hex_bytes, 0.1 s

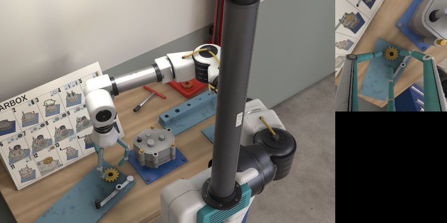R -186 1274 917, 0 100 1, 71 1 -71, 62, tips 0 -37 200, 32 19 199, -32 19 200. Base. Camera 1342, 1 74 68, 100 -1 0

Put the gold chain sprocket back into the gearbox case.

7FF80187A800800800A60800800800800800800800800800800800800
